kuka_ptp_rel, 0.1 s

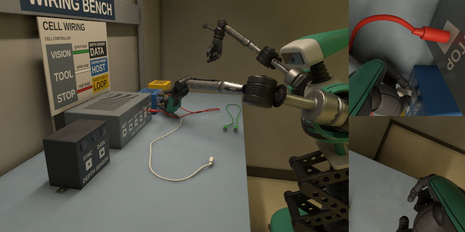R joints 146 44 -90 32 -88 110 -87, 641 -448 219, 32 67 -67, -1 -71 -71, 16, tips 17 25 107, 17 69 108, 7 44 74, -10 40 66, -21 39 59. L joints 129 19 -112 59 125 -38 171, 810 -4 51, 74 -66 -9, 14 3 99, 0, tips 9 -43 122, 16 -59 126, 7 -45 63, -10 -43 56, -22 -42 51. Torso joints 77. Base. Camera 472 1157 370, 22 -93 -30, -97 -23 0

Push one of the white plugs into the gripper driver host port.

R: PTP_REL {A1 -0.06, A2 -0.16, A3 -0.03, A4 -0.30, A5 -0.02, A6 -0.04, A7 -0.14}
R: GRIP(17.0)
L: PTP_REL {A1 -0.49, A2 -0.64, A3 0.41, A4 -1.39, A5 0.23, A6 -0.48, A7 -0.70}
L: SET_thumb({thumb_x 1.1, thumb_y 0.8, thumb_z 0.4})
